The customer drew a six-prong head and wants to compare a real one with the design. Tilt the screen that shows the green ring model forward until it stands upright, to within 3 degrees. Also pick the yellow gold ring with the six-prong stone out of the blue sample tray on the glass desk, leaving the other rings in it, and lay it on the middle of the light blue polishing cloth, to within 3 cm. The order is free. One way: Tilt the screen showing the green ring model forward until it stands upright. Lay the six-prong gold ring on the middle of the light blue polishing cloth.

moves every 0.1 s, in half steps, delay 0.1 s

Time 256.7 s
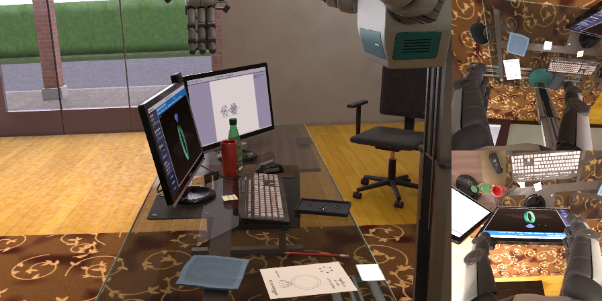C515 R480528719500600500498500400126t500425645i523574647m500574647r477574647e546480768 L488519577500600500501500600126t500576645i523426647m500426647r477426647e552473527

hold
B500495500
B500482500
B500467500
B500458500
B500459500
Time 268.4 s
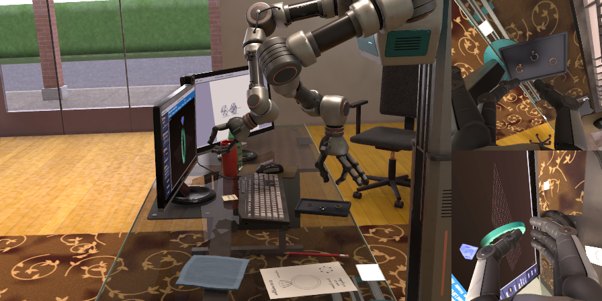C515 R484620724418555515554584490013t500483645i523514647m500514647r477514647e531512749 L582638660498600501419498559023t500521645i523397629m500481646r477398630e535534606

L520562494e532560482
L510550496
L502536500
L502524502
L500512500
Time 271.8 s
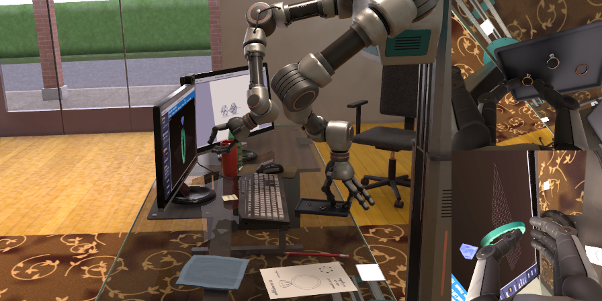C515 R484620724418555515554584490013t500483645i523514647m500514647r477514647e531511749 L586656659500600500419500559020t500520645i523397629m500482646r477398629e545552603

Lt500495500m500504500
Lt500495500m500504500
Lt500495500m500504500
Lt500498499m500503499
Lt500496498i500504503m500507497r500504503
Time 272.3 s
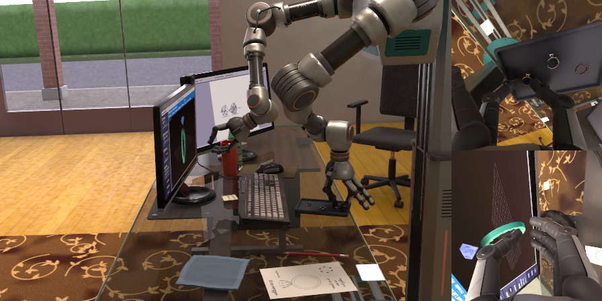C515 R484620724418555515554584490013t500483645i523514647m500514647r477514647e531511749 L586656659500600500419500559010t500514645i523397629m500487647r477398629e545552603

Li500506505r500506505
Lt500494498i500506505m500509497r500506505
Li500506505m500507498r500506505
Lt500494498i500506505m500508497r500506505
Lt500493497i500507505m500510496r500507505
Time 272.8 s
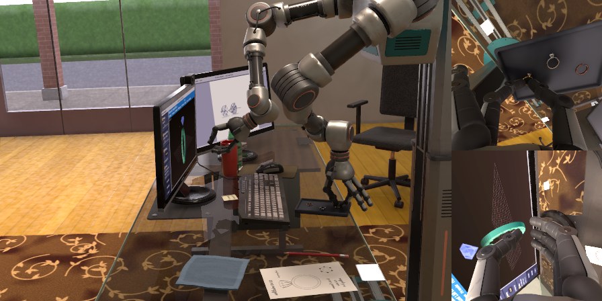C515 R484620724418555515554584490013t500483645i523514647m500514647r477514647e531511749 L586656659500600500419500559003t500511644i523405635m500491645r477405635e545552603

Li500507504r500507504
L500500500i500506504r500506504
L500492500i500507504r500507504
L500482500i500507504r500507504
L498466498
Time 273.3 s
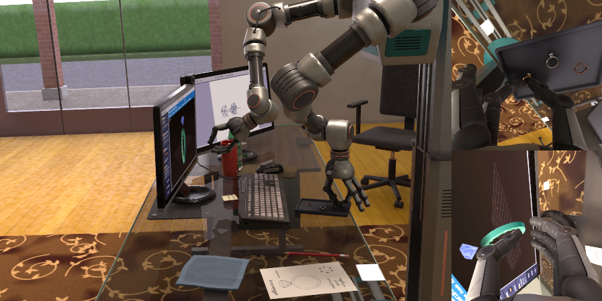C515 R484620724418555515554584490013t500483645i523514647m500514647r477514647e531512749 L586655659500600500419500559003t500511644i523414642m500491645r477414642e545551603

L496450494
L484438484i500503501r500503501
L472436472e470446466
L452450450i500503501r500503501e472438448
L434470434e480438424
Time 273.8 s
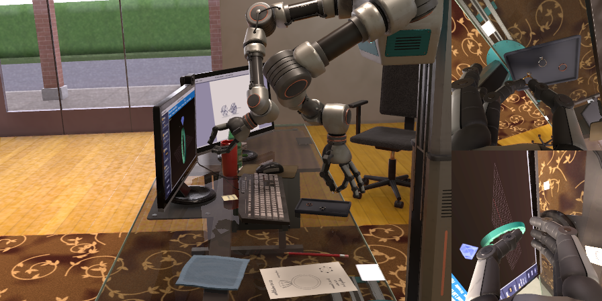C515 R484620724418555515554584490013t500483645i523514647m500514647r477514647e531512749 L582640655500600500419500559003t500511644i523421644m500491645r477421644e539542598

L424486424e502458398
L422496422e514468394
L424500420e524472396
L424500422e526470410
L424500422e530472416
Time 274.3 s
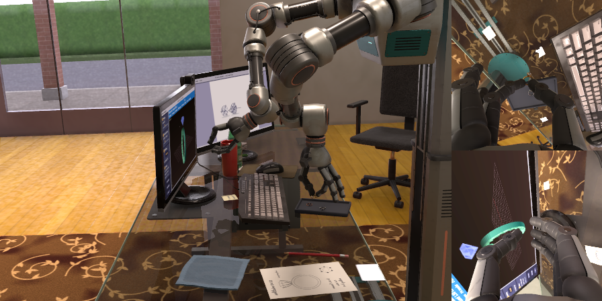C515 R484620724418555515554584490013t500483645i523514647m500514647r477514647e531511749 L562637634500600500419500559003t500511644i523422645m500491645r477422645e540530572

L424500422e534478422
L424500422
L424500422
L422500422e534486448
L424500422e536494452
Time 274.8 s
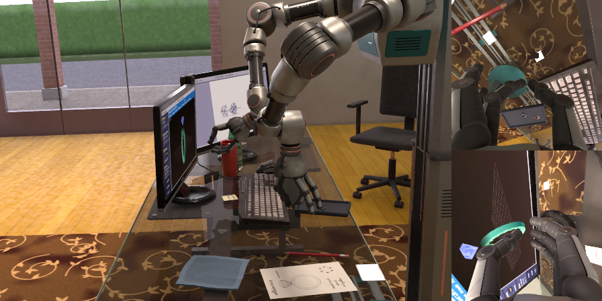C515 R484620724418555515554584490013t500483645i523514647m500514647r477514647e531512749 L541637612500600500419500559003t500511644i523422645m500491645r477422645e548523553

L426502422
L424500422
L422500422
L422500422
L424500422
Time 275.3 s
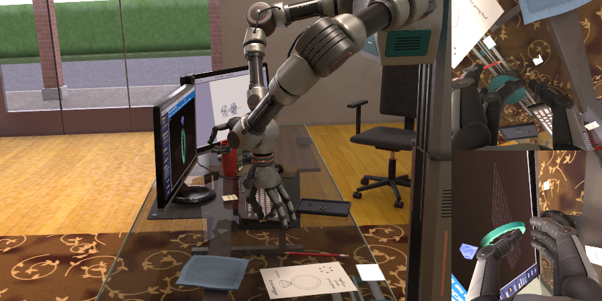C515 R484620724418555515554584490013t500483645i523514647m500514647r477514647e531512749 L518637589500600500419500559003t500511644i523422645m500491645r477422645e556521543

L424500422
L424500422
L424502422
L424508424
L428518428
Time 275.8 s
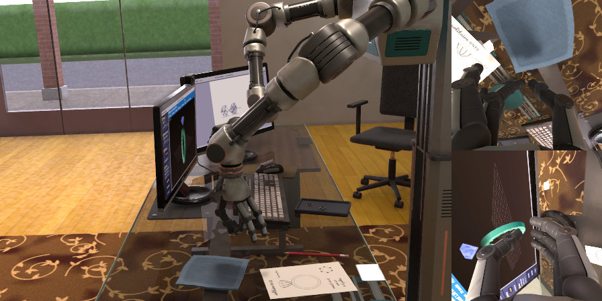C515 R484620724418555515554584490013t500483645i523514647m500514647r477514647e531511749 L499637570501600500419500559003t500511644i523422645m500491645r477422645e556524543

L442540442
L458558460
L478564478
L490558492
L498544500
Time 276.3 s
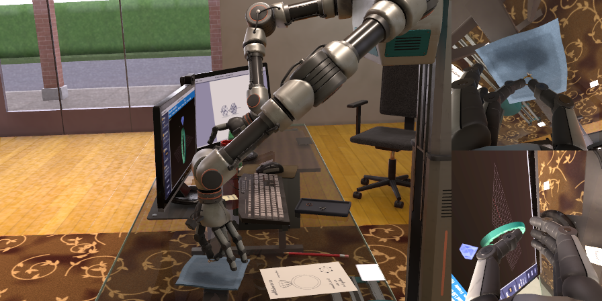C515 R484620724418555515554584490013t500483645i523514647m500514647r477514647e531511749 L487650557501600501419500559003t500511644i523422645m500491645r477422645e553540557

L500530502
L500518502
L500512502
hold
hold
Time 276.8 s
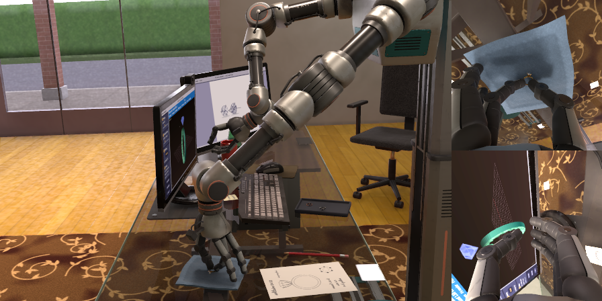C515 R484620724418555515554584490013t500483645i523514647m500514647r477514647e531512749 L487656558500600500419500559003t500511644i523422645m500491645r477422645e553548565

hold
Lt500496498i500498499m500507497r500498499
Lt500507500i500489494m500494500r500489494
Lt500520501i500486492m500480501r500479487
Lt500524501i500482489m500475502r500483489
Li500484489r500488491
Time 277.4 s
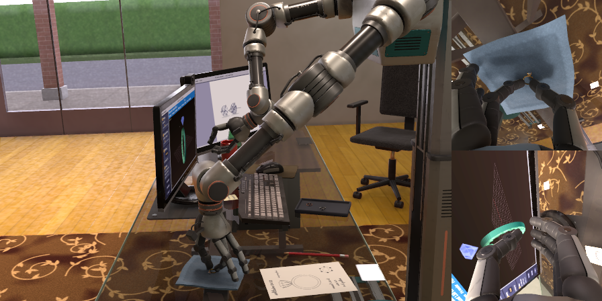C515 R484620724418555515554584490013t500483645i523514647m500514647r477514647e531512749 L487656558500600500419500559013t500516644i523414641m500486645r477412640e553548565

Lr500492494
Lr500495496
Li500498498r500497498
hold
L500498500
L500494500i500498498
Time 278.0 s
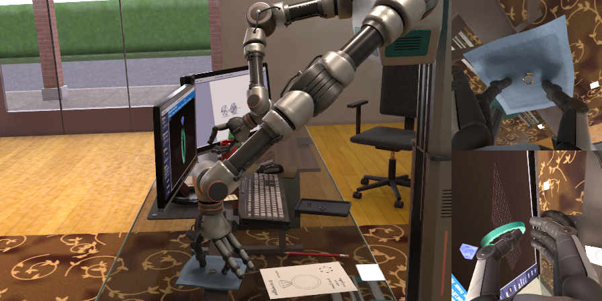C515 R484620724418555515554584490013t500483645i523514647m500514647r477514647e531512749 L487656558500600500419500559052t500536645i523399630m500466647r477397629e553548565

L500488500
L502476500
L502458498
L506436492
L516416482
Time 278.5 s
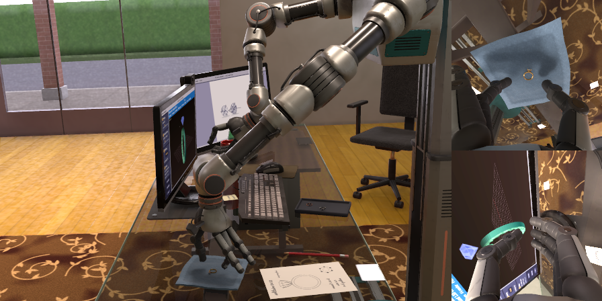C515 R484620724418555515554584490013t500483645i523514647m500514647r477514647e531512749 L487650558500600500419500559052t500536645i523400631m500466647r477397629e553541558

L530408470
L540412460e536420422
L540426458
L536442464
L524464476
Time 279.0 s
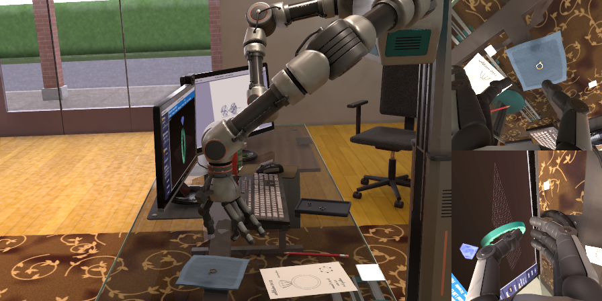C515 R484620724418554515554584490013t500483645i523514647m500514647r477514647e531512749 L496627548499600500419499559052t500536645i523400631m500466647r477397629e563519535

L508484490
hold
hold
hold
Rt500495500i500505500m500505500r500505500
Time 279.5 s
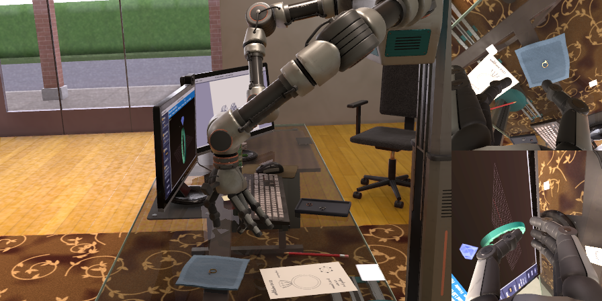C515 R484620724418555515554584490013t500483645i523514647m500514647r477514647e531511749 L498623546500600500419500559052t500536645i523400631m500466647r477397629e565517534

Rt500490500i500511500m500511500r500511500
Rt500486500i500514500m500514500r500514500
hold
hold
hold
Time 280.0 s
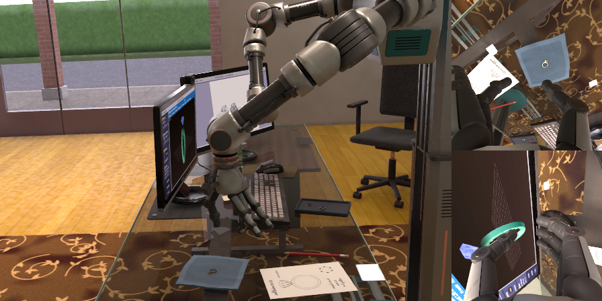C515 R484620724418555515554584490038t500471645i523528647m500528647r477528647e531511749 L498623546500600500419500559052t500536645i523400631m500466647r477397629e565517534

hold
hold
hold
hold
hold
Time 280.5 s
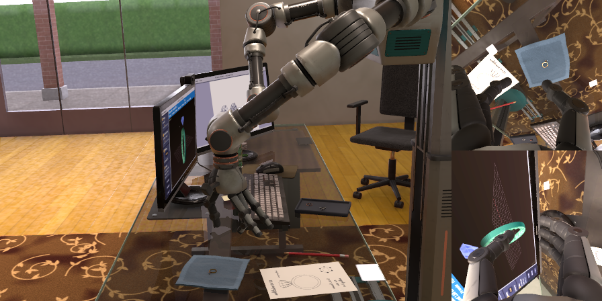C515 R484620724418555515554584490042t500469645i523529647m500529647r477529647e531511749 L498623546500600500419500559052t500536645i523400631m500466647r477397629e565517534

hold
hold
hold
hold
hold
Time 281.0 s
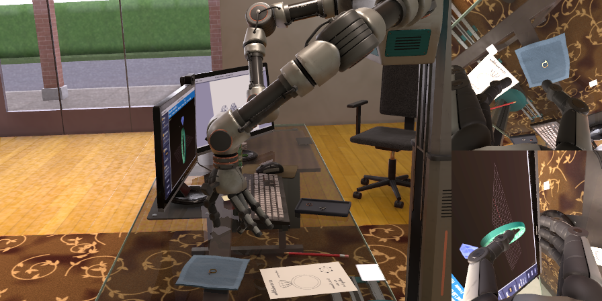C515 R484620724418555515554584490042t500469645i523529647m500529647r477529647e531511749 L498623546500600500419500559052t500536645i523400631m500466647r477397629e565517534

done
